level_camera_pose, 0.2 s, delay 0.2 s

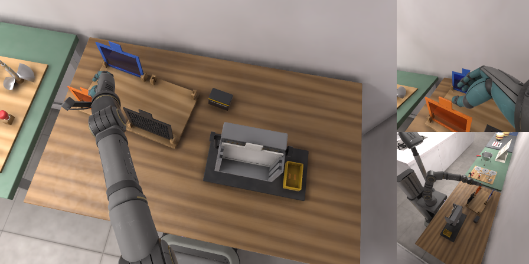R -281 711 401, -62 72 31, 36 -9 93, 23, tips 12 22 105, 18 57 106, 3 58 106. Base. Camera 923, 0 94 35, 100 0 0
R430678350438572531536491593023t500500500i500500500m500500500 B500500500

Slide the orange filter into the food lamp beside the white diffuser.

R425679352439572532537491592023
